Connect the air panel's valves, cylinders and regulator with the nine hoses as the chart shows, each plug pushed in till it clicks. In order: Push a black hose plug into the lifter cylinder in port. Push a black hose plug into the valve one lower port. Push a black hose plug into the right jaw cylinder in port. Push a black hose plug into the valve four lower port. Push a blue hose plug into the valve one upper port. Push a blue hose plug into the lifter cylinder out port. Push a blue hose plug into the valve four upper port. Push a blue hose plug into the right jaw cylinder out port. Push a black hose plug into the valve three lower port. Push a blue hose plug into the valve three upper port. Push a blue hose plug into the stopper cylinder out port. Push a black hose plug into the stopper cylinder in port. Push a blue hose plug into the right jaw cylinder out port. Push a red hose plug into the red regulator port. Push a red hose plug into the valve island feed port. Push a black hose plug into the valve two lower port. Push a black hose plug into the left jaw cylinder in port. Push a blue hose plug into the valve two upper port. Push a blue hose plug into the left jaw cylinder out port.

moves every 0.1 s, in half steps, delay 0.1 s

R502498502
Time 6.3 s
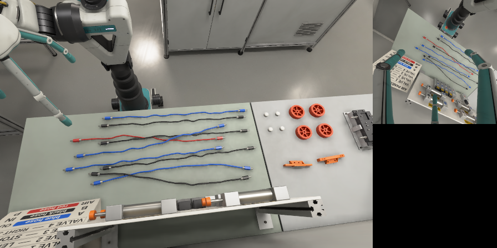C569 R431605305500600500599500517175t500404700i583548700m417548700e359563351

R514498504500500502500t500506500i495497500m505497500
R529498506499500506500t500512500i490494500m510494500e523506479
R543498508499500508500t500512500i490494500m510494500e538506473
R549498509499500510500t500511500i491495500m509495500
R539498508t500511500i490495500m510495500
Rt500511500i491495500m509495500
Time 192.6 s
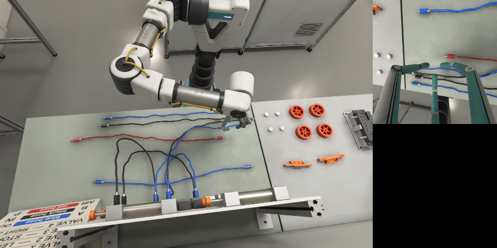C569 R567708330517598494407518533035t500476699i520512699m480512699e467637342

hold
hold
R515490484500494500500
R526478463500486500500
R545462432500474500500
R556452409500466498500
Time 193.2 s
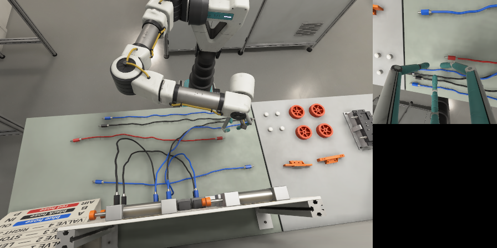C569 R569706327517598495406518529035t500476699i520512699m480512699e470637341

R561446390500460498500
R556450379498456498500
R551460374492456499500
R546478379484456500500
R544514391476462500500
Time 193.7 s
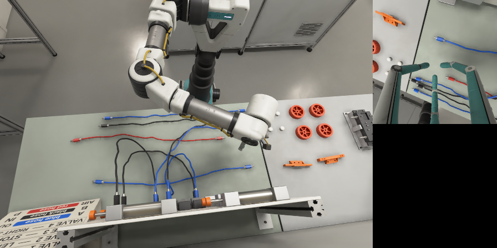C569 R580697304519598500402519501035t500476699i520512699m480512699e487636339

R540546409474470500500
R531564438478482501500
R519562466
R510542487
hold
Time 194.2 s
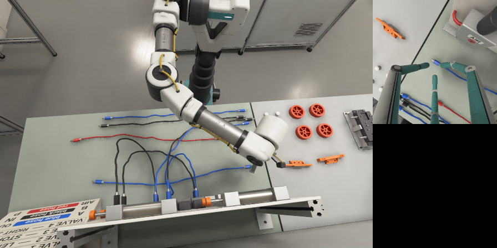C569 R586706289519598490403517483035t500476699i520512699m480512699e494640338

hold
R502502502
hold
hold
hold
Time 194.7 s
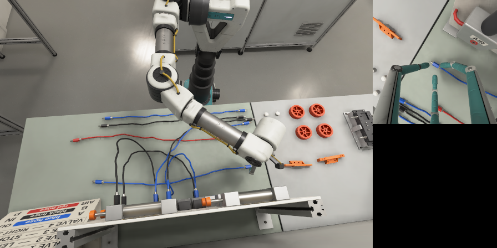C569 R587708288519598489403517483035t500476699i520512699m480512699e494641338

R498512500t500503500i499499500m502499500
R494528499t500505500i497498500m504498500
R488548498500498498500
R488556498t500509497i489493496m511493496
R490556499t500501500i499500500m501500500
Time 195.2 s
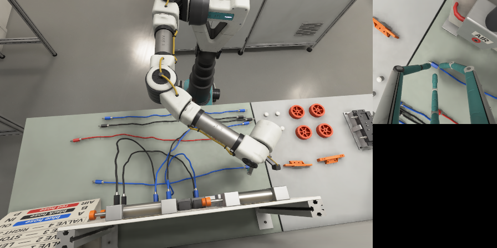C569 R585714288520597489403518482021t500483699i515508698m486508698e492644338

R496548499t500498501i502501501m498501501
R500536502
R502526502
R502518502
R502512502
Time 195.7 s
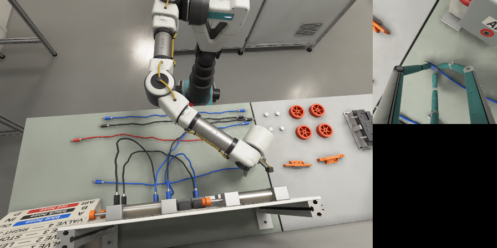C569 R584722287520597489403518482025t500482699i516509699m484509699e491648338

R504510503
R508512503
R510512501
R512512504t500498501
R510512503500500500500
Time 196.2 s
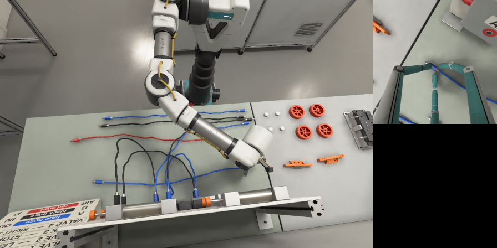C569 R585722288521597489403519482023t500484698i516509699m484509699e492649338

R508514503501500494500t500495502
R506516501502498488500t500494503
R504516501502498484500t500492503
R502516500504498488500t500492503
Rt500496502
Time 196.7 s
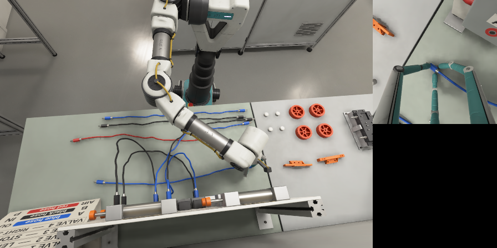C569 R586723288529595491405527481026t500479700i516509699m484509699e488652338

R502508502500498498500
Rt500498501
Rt500499501
hold
Rt500500501
hold
R502510502501500496500t500501499i497498500m504498500
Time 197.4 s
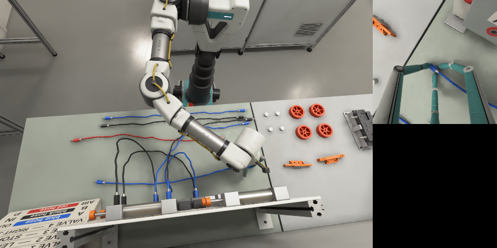C569 R587723288531595491406528481026t500480700i516509699m484509699e487653338

R500514502504498486500t500502499
R498518500506496477500i497498500
R498518500507496469500t500499500i497498500m503498500
R498520500505496466500i497498501m503498501
R498520500505496464500i497498500m498502501
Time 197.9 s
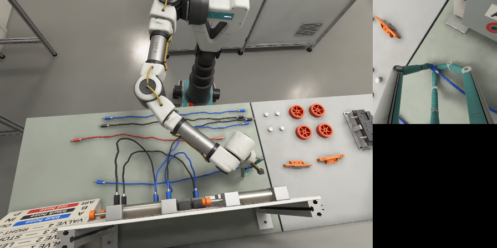C569 R587724288545589495412543480017t500480699i512506699m491504698e480661340

R498520500505494466500t500499500i499501500m498502501
R498520500505494468500t500508498i490497497m507498499
R500518500504496476500t500510497m508498498
R500516502502498484500t500511497i488497496m509498498
Rt500511497i487498496m510498498
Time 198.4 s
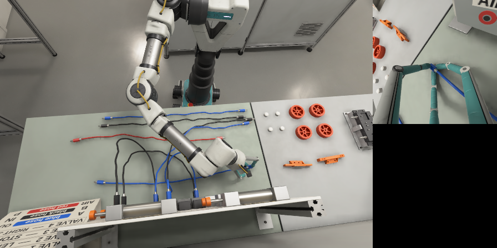C569 R587725287562578498423561479013t500480699i511503698m492501697e473671344

Rt500512497i486497496m511498497
R504510503t500513496i485497495m512497496
R504504503t500513496i483496495m514496496
R504496503t500514496i482495494m515495495
R504484503t500515495i481494493m517494494
R504470503t500515495i479493492m519493493
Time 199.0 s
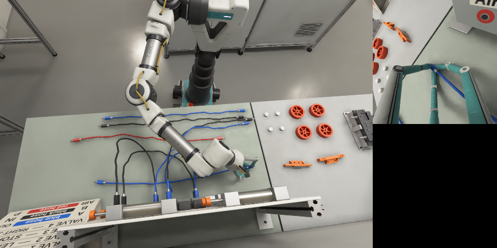C569 R587724287563577499424562479011t500483698i510504698m492502697e472671344

R501450504i478490490m521490490
R501436504t500513496i477488489m523488489
R502432502i476487489m525487488
R502442502t500515495i475487488m526487487
R502462502t500516494i473486487m527487486
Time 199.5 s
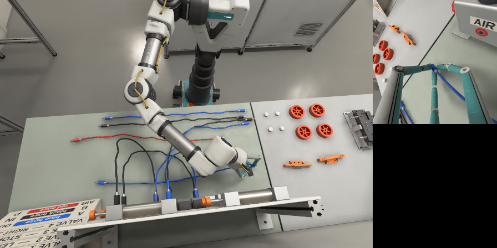C569 R587715288563578499424562479010t500485697i509505698m492503698e471666343

Rt500517494i472486486m529486485
Ri471485485m530486484
Rt500518493i469485484m531485483
Rt500519493i468484483m532484483
Rt500520492i466484482m533484481
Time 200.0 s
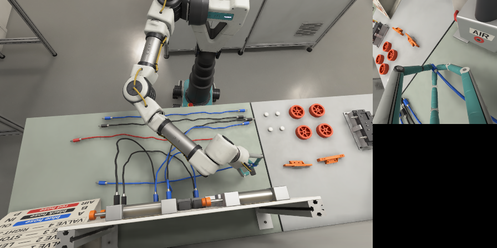C569 R587711288563578499424562479009t500486697i509505698m492503698e471665343

Rt500521492i465483481m535483480
Rt500522492i464482481m536482480
Ri463481479m537482478
Rt500523491i462481478m539481477
Rt500524490i460480477m540481476
R508484503502506502500t500525490i459480476m541480475
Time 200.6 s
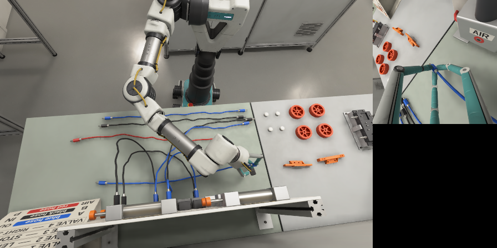C569 R587711288563578499424562479009t500487696i509505698m492504698e471665343

R515466506506514503500t500526490i458479475m542479474e505470493
R529436510509526505500i457478474m543479473
R538410514513536506500t500527489i456478473m545478472
R546388515516542504500t500528488i455477471m546478470
R550376518514546500500t500529488i454477470m547477469
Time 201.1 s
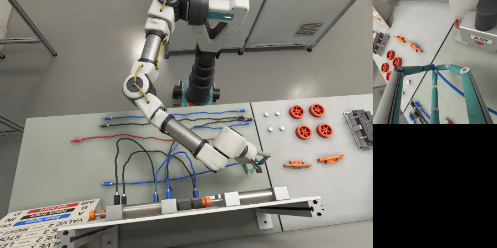C569 R592699289560579493420560497008t500487696i509506698m493504697e474655340

R550366520511546496500i453476470
R549362521507546493500
R545358521502544488500
R545358523498542486500i453477469m548477468
R543358521494540483500
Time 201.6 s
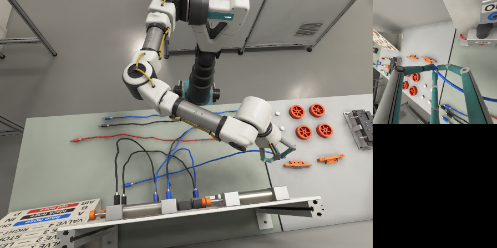C569 R601672291560577478427564523008t500487696i508506698m493504697e477636340

R541358520493538481500
R538356518491538480500
R532354517491536480500
R526354514490536482500
R521354511492536485500
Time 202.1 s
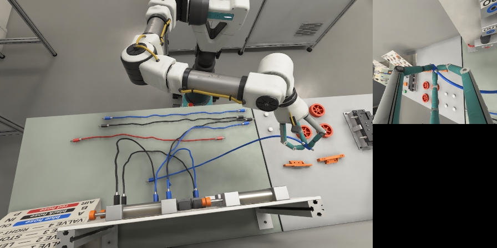C569 R608643292561567458444574537008t500488696i508506698m493504697e480618343

R515352506492534487500e530400533
R510350501492534489500t500527489i452477469m549477467
R503350496489532490500
R499352496489532490500
R493354491489530492500
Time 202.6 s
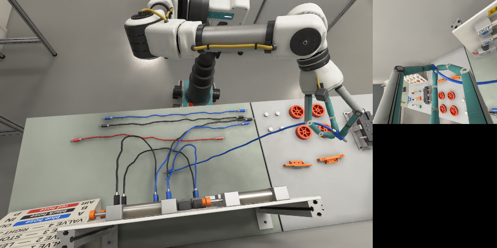C569 R609613291555559441460581543008t500488696i509506698m493505697e487598350

R492354489491530493500
R486354486491530495500
R484354485491532495500
R479356481491532495500
R475360478493532495500t499526490i451478469
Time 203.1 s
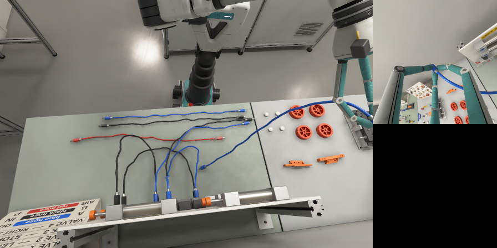C569 R605584287543553427473585545008t500488696i508506698m493505697e496583360

R475380478495528495500
R478408483494522497500
R487442490496514499500
R493470495i451477468m548478467
hold
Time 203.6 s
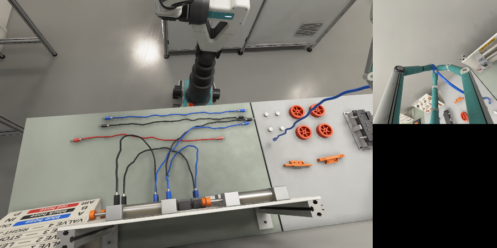C569 R600567283533550420481586546008t500488696i508506698m493505697e505576367

hold
hold
Rt499525490m549478467
hold
hold
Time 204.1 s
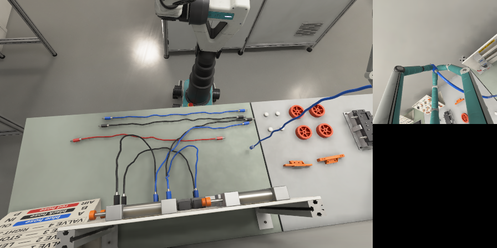C569 R600566282533550420481587546008t500488696i508506698m493505697e505576368

R505498505
Rt499524491
hold
hold
hold
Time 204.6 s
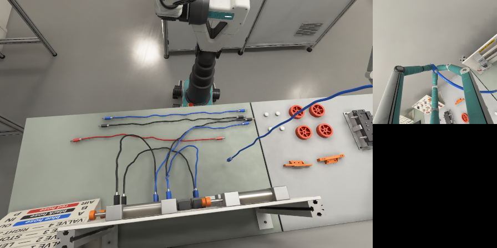C569 R600566282533550420481587546008t500487696i508506698m493504697e505576368

Rt499524491m550478466
hold
hold
hold
hold
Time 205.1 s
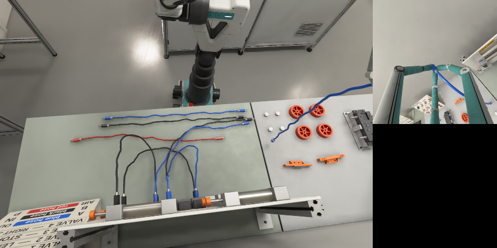C569 R600566282533550420481587546008t500487696i508506698m493504697e505576368

hold
Rt499523491m550479466
hold
hold
Rt499523492i450478467
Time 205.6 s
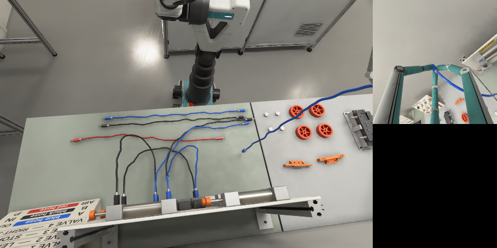C569 R600566282533550420481587546008t500487696i508506698m493505697e505576368

hold
hold
hold
hold
hold
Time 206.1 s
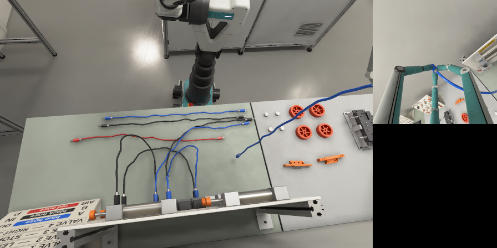C569 R600566282533550420481587546008t500487697i508506698m493504697e505576368

hold
hold
Rt499522492
hold
hold
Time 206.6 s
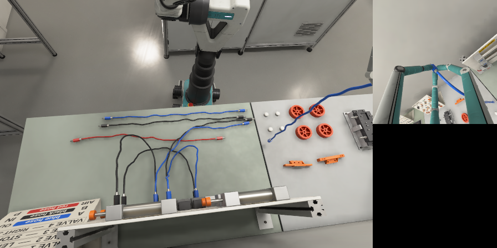C569 R600566282533550420481587546008t500487697i508506698m493504697e505576368

hold
hold
hold
hold
Rt499522492m551479465
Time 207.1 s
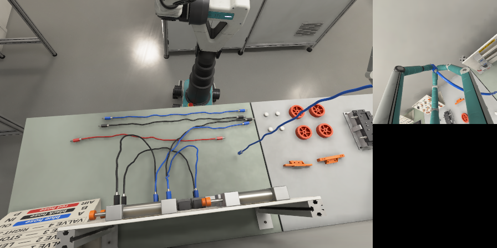C569 R600566282533550420481587546008t500487697i508506698m493504697e505576368

hold
hold
Rt499521492m550479465
hold
hold
